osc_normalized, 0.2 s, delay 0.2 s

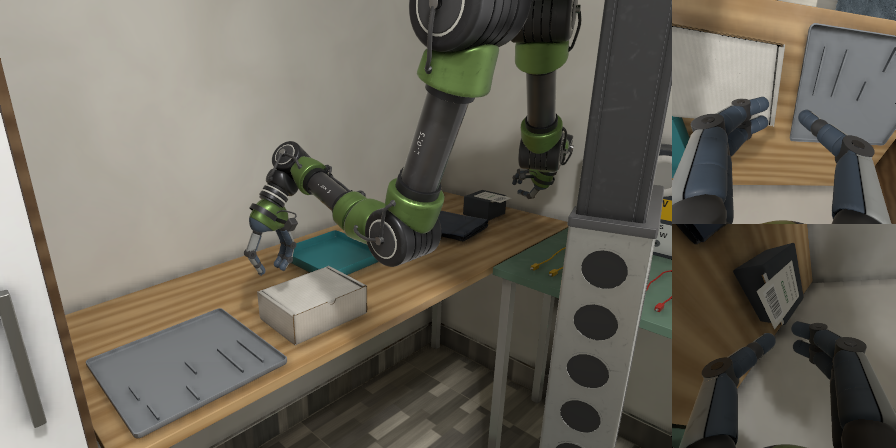R 233 -851 140, 68 -51 -53, 42 -32 85, 18, tips 0 -18 146, 12 17 147, -12 17 147. L 532 146 178, 1 5 -100, 27 96 5, 33, tips 0 25 145, 12 -25 146, -12 -25 146. Base. Camera -161 926 653, 52 -78 -35, -84 -54 -3

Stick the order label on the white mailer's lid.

[0.000, 0.000, 0.000, 0.000, 0.000, 0.000, 0.71, 0.000, 0.000, 0.000, 0.000, 0.000, 0.000, 0.000, 0.000, 0.000, 0.000, 0.000, 0.000, 0.000, 0.000, 0.000, 0.47, 0.000, 0.000, 0.000, 0.000, 0.000, 0.000, 0.000, 0.000, 0.000, 0.000, 0.000, 0.000]
